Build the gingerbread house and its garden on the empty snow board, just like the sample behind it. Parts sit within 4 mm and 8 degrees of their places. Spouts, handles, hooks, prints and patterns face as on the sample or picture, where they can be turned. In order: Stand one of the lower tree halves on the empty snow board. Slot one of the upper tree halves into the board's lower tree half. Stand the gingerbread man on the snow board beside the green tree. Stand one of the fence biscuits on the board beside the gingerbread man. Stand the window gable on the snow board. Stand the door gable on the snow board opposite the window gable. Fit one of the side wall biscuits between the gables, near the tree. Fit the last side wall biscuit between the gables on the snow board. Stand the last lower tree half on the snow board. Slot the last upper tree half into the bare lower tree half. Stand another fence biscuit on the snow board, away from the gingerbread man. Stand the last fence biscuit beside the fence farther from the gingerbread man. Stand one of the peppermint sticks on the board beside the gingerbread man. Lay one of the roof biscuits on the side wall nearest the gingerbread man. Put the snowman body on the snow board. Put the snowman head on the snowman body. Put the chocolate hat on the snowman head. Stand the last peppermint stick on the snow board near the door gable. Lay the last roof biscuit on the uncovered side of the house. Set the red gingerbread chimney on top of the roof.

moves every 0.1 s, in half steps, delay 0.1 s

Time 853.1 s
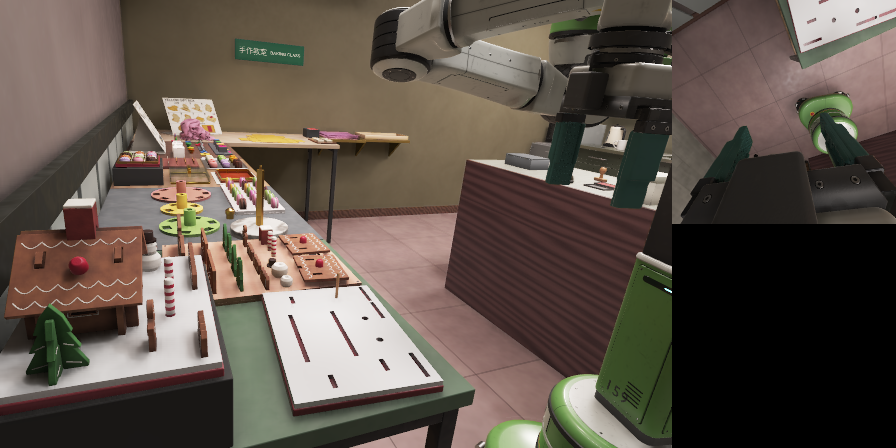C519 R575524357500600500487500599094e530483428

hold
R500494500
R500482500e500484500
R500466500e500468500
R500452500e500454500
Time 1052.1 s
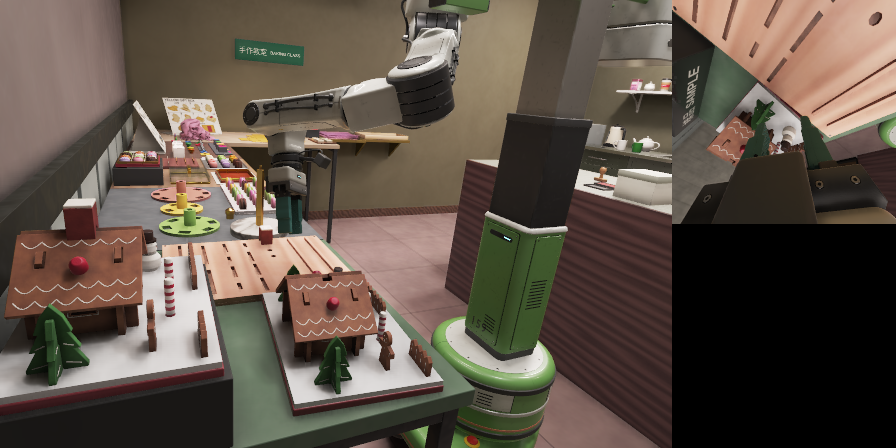C519 R486576454511592463537531587044e538501421

R474508572519532494500
R474508572519534494500
R474508572519534495500
R472508572518534498500
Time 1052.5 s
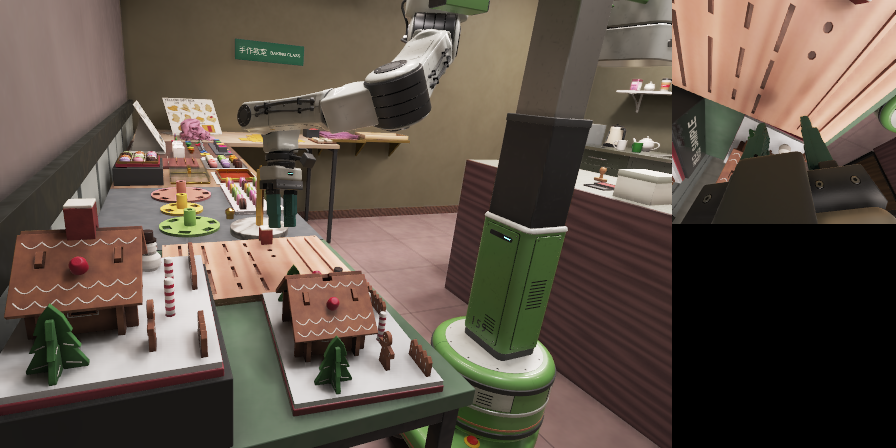C519 R480578470508596474559517579044e529502425

R472508574518534498500
R474508574518534498500
R474508572516534500500
R474508572517532502500e465508525
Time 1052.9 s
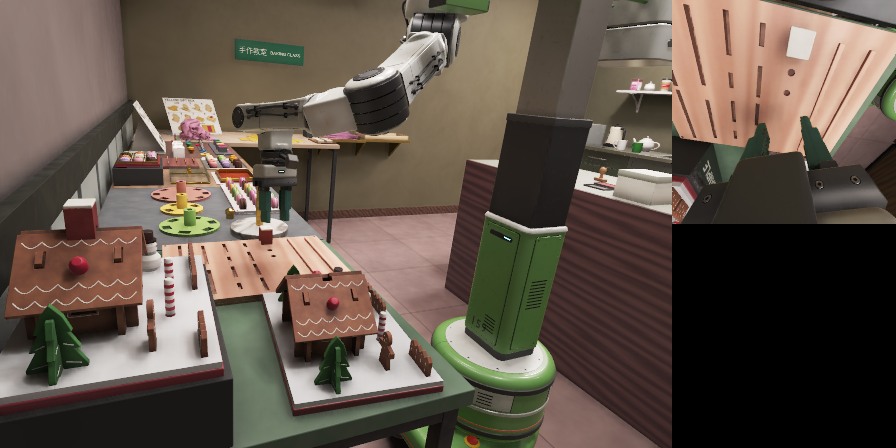C519 R474580485505599485577506564044e521506430

R474508574517534502500
R474512574517534502500
R479522560513528503500
R486536538509518502500
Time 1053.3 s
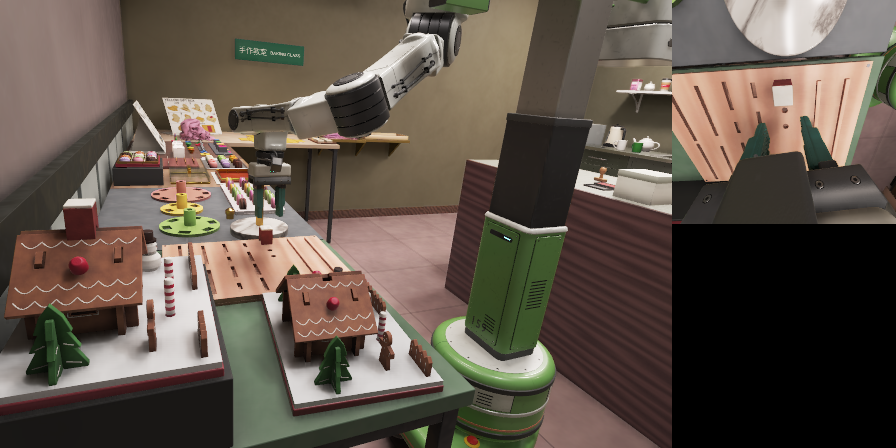C519 R469582500501600496590501543044e514508435

R494536518504510501500
R497520507
hold
hold
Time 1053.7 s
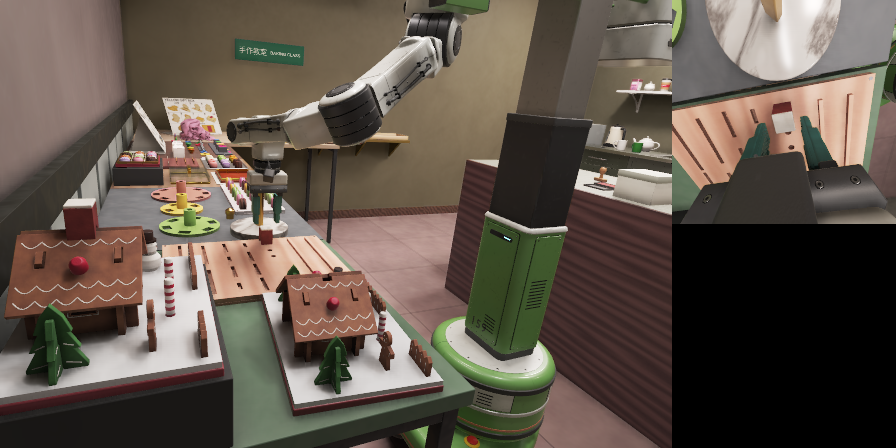C519 R467588506500600500594500535044e512512439

hold
R500514500
R500530500
R500538500
R500536500
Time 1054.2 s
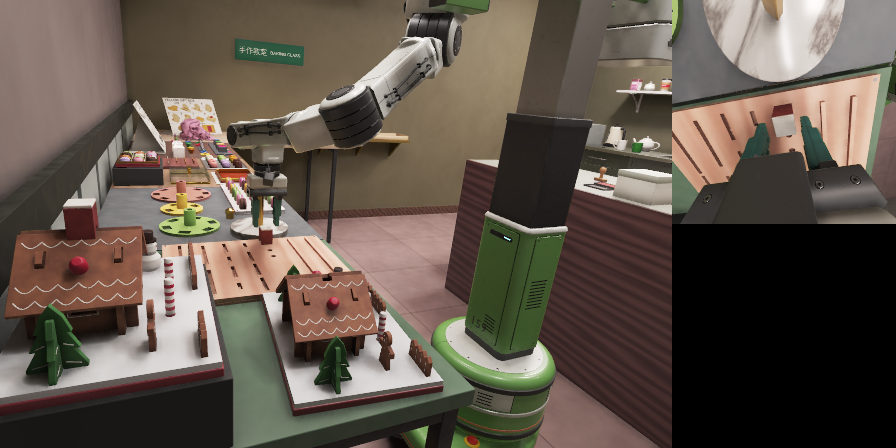C519 R467592506500600500594500535044e513515440

R500522500
R500508500
hold
R500500500500500500484
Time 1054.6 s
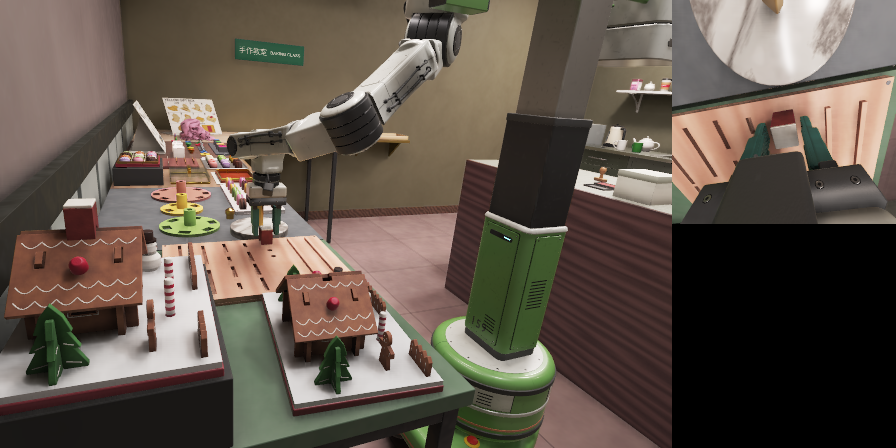C519 R467596506500600500594500535044e513516441

hold
hold
hold
hold
hold
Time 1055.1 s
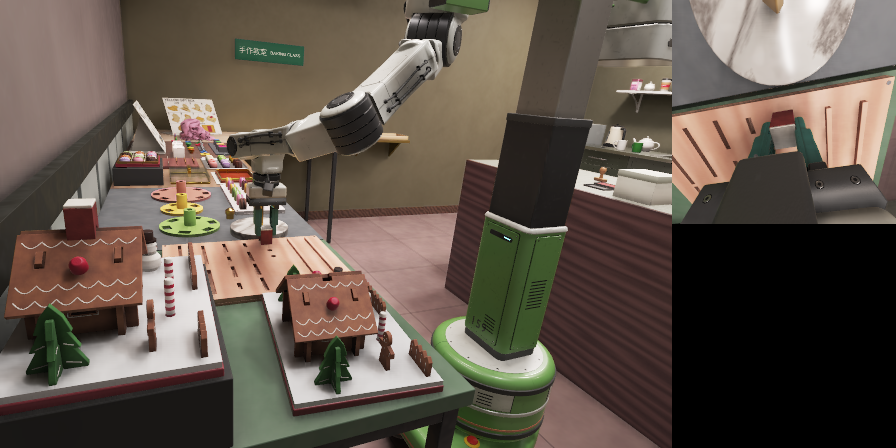C519 R467597506500600500594500535030e513516441

hold
hold
R501474498
R504450491
R514442462e521460460
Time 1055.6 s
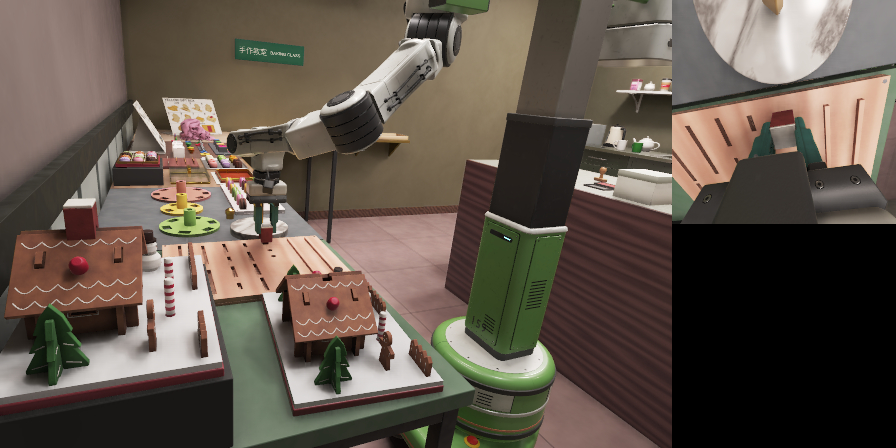C519 R467591505500600500594500535030e513514439

R526448428500502500500e546452442
R535454405
R538462401500502500500
R536466399500502500500
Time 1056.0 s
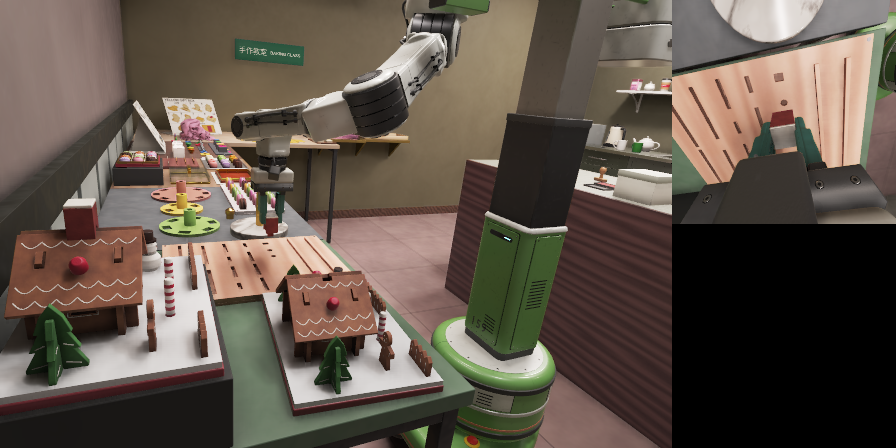C519 R472583490500600500594500534030e522506430

R536468397
R538468397500502498500
R538468397500504498500e583450466
R538466397500504500500e584448472
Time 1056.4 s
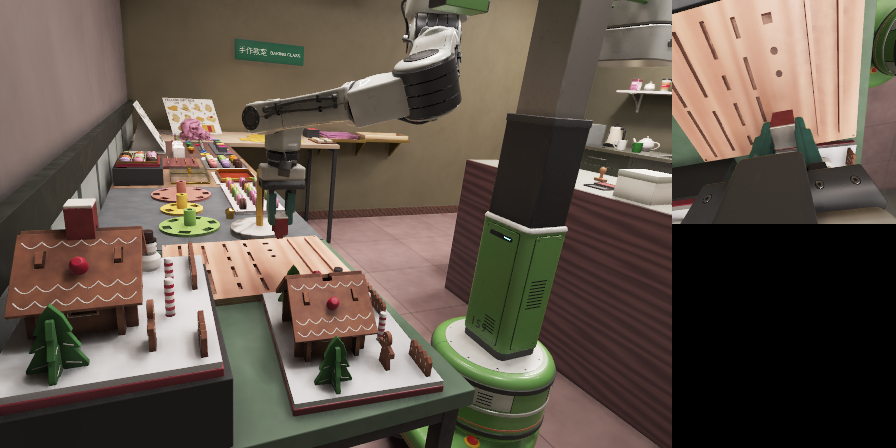C519 R481575466500600500595500532030e545495418

R538466397e585450478
R538466397500502500500
R536468397
R536468397500502500500e581494502
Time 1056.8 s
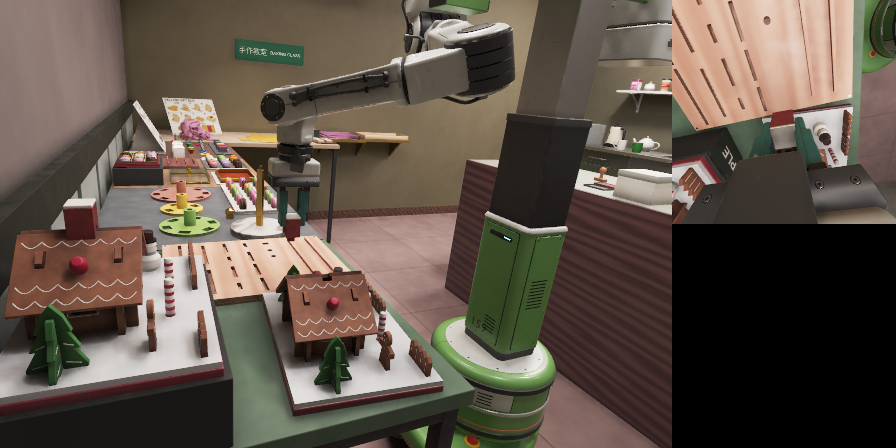C519 R488569447500600500595500531030e558487415

R536466397e577498505
R538468399500502500500e570502508
R538466397498504500500e558500509
R538466397e549496509
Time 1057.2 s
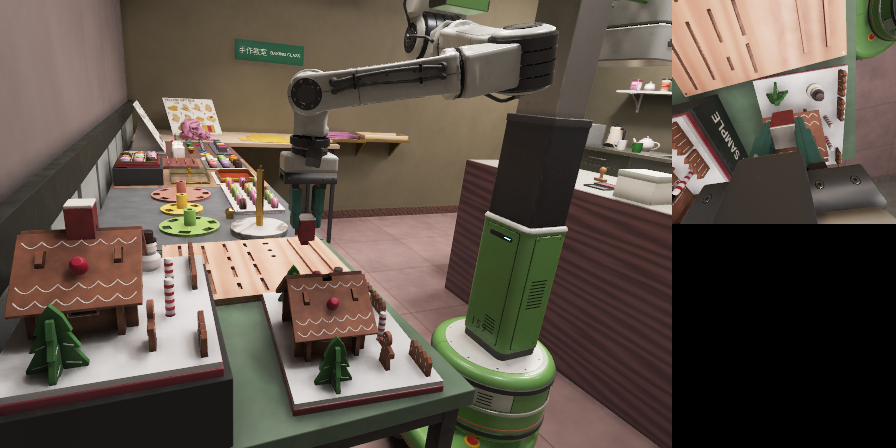C519 R496562425500600500596500529030e574486415

R536470399e538484505
R533478406500502498500
R530492419
R519518448
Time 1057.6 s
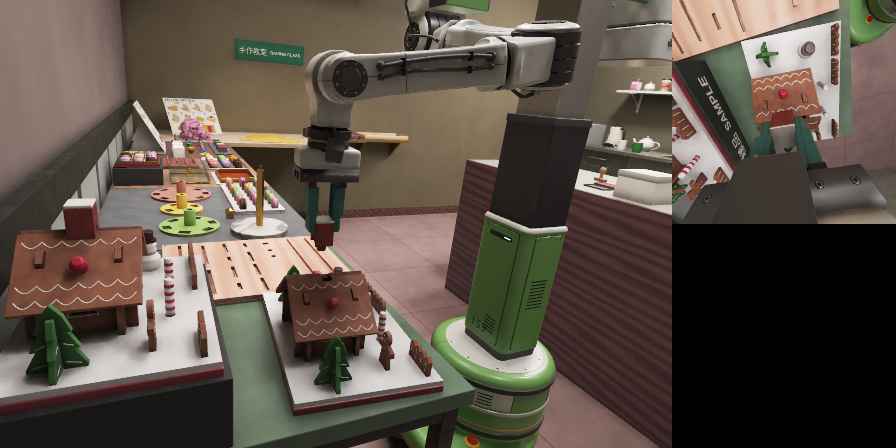C519 R504557403500600500596500527030e584483417

R507538478498500500500
R500530498
R500510500
hold
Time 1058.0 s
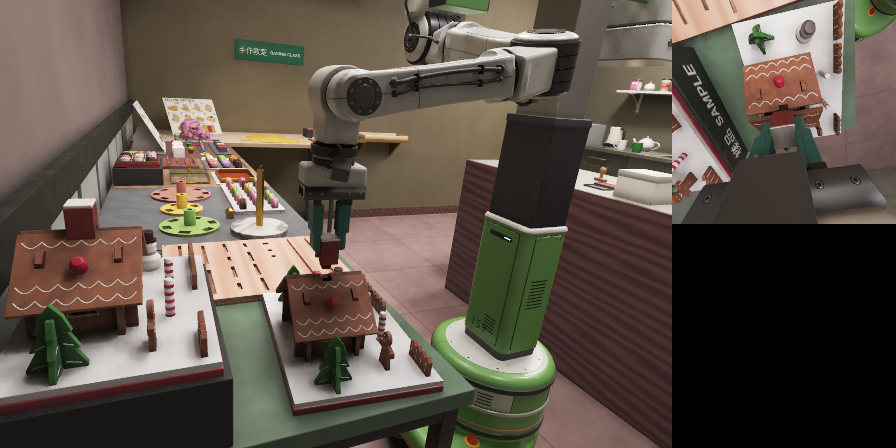C519 R505562400500600500596500527030e584486418

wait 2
R500502502
R499506504
R499510504
R500510502
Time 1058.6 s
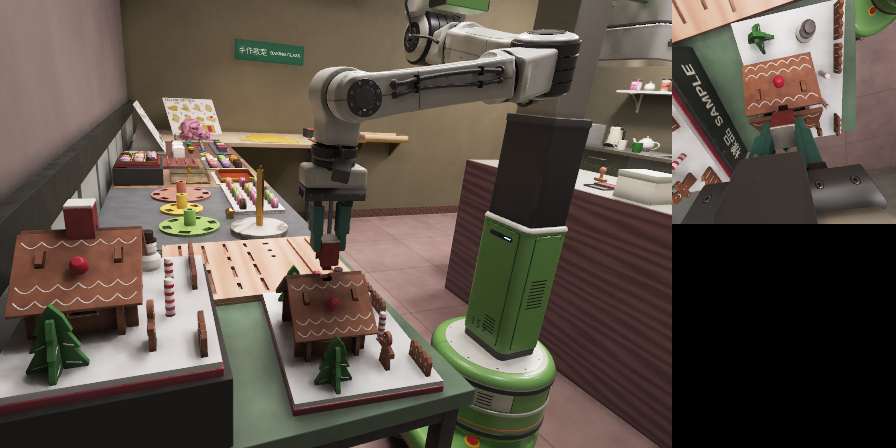C519 R505563400500600499596500527030e584487418

R502508500
R500508500
R500510500
R500510500
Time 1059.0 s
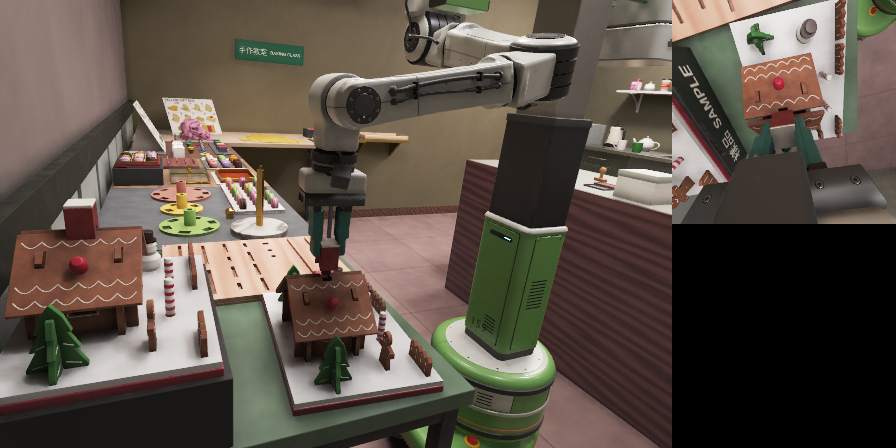C519 R505565400500600500596500527030e584488418

R500508500
R500508500
R500508502
R500508502
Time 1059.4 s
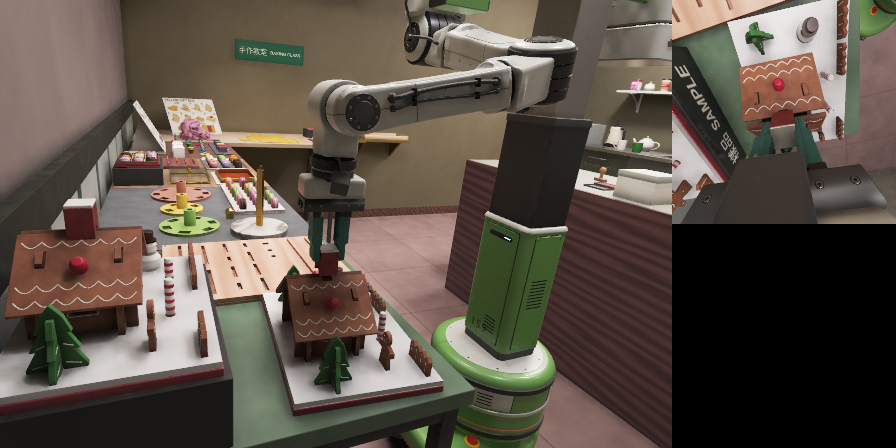C519 R505567400500600500596500527030e583489418

R500508500
R500510500
R500508500
R500504500
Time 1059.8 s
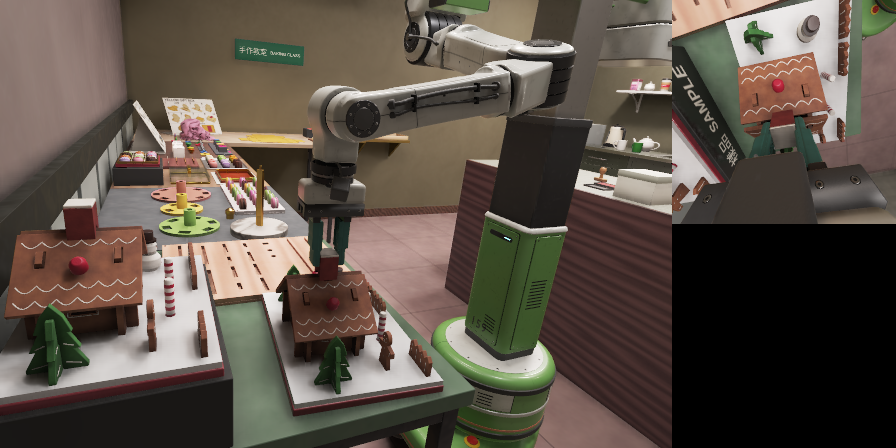C519 R505569400500600500596500527030e583491418

R500502500
hold
hold
R500500500500502500514
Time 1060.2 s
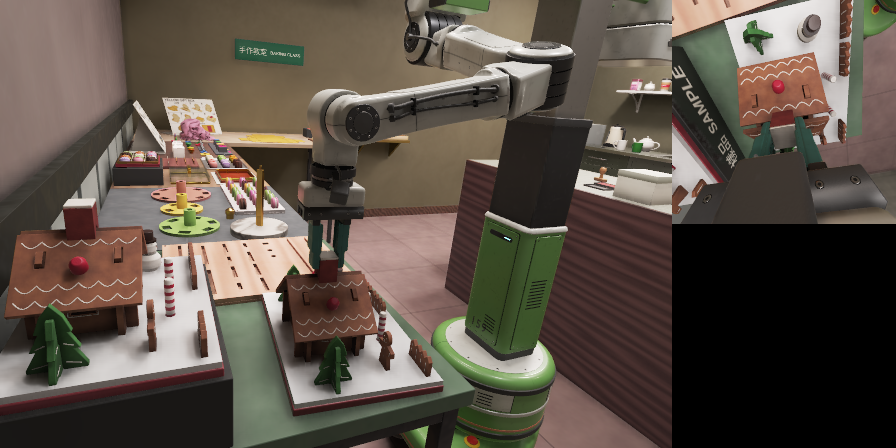C519 R505570400500600500596500527030e583491418

hold
hold
hold
hold
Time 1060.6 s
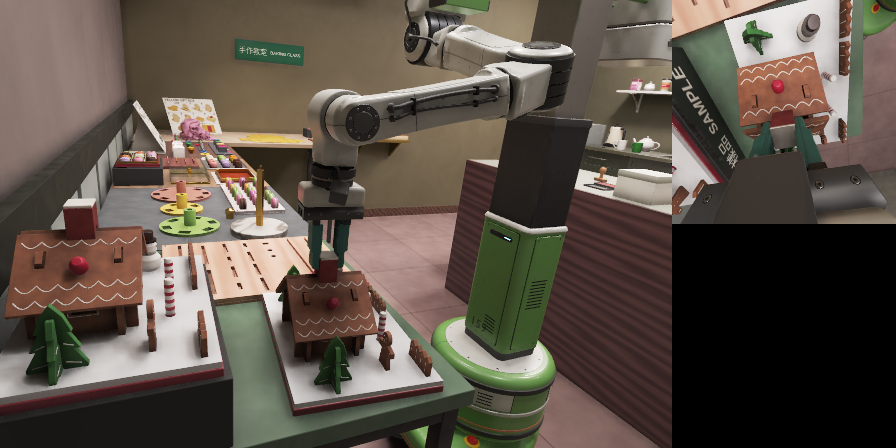C519 R505570400500600500596500527030e583491418

hold
R500496502e500492498
R500478502e501480496
R502456501
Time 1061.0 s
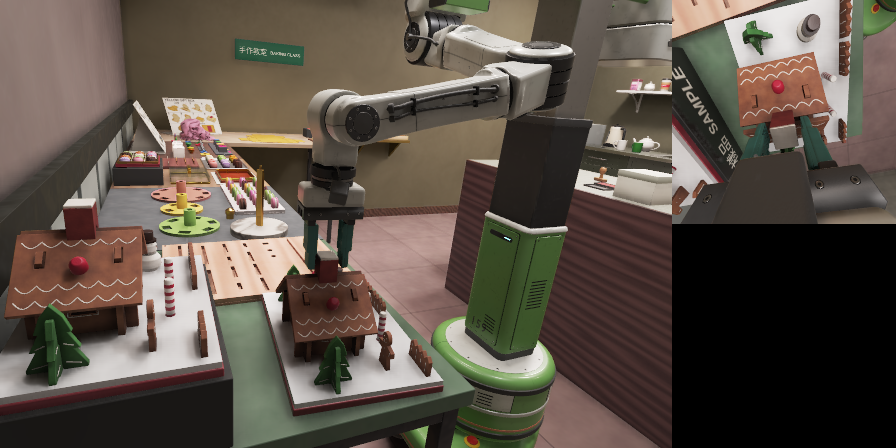C519 R505570400500600500596500527044e583491418

R511430504
R524412507
R548416513
R570434519e572456520
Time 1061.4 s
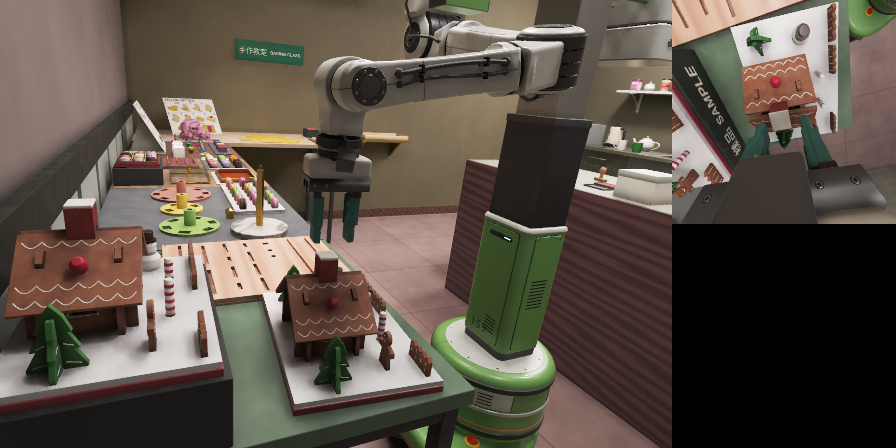C519 R507557401500600499596500527044e587483418

R570454519e569462523
R555466516
R529482510
R511494504
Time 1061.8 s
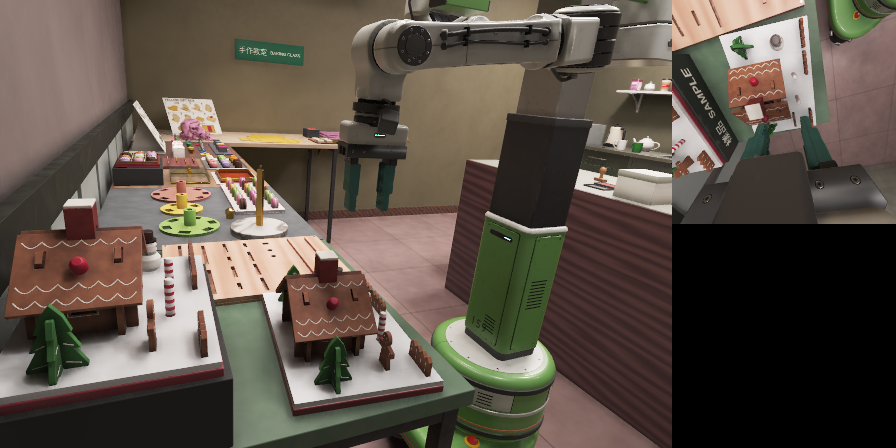C519 R520546405500600499596501527044e600475422

hold
hold
hold
hold
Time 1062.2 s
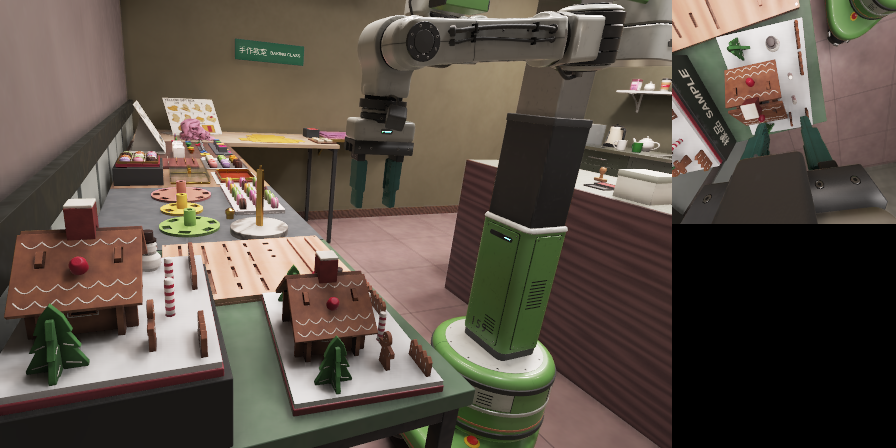C519 R522545405500600499596500527044e602475423

hold
hold
hold
hold
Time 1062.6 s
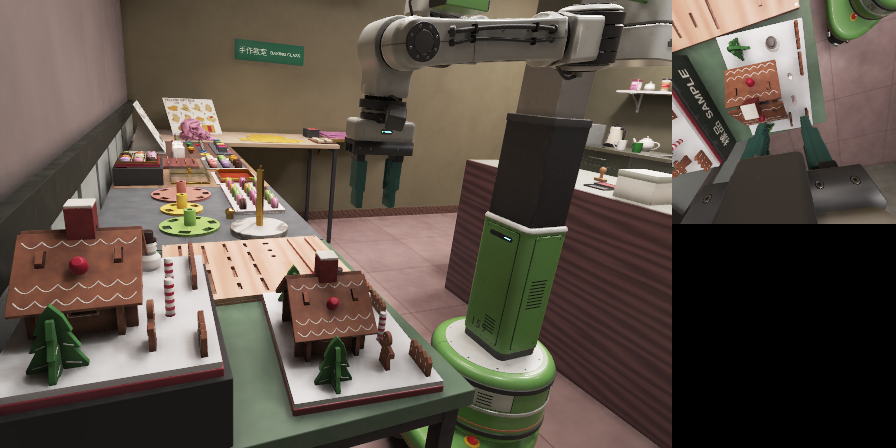C519 R522545405500600500596500527044e602475423

done
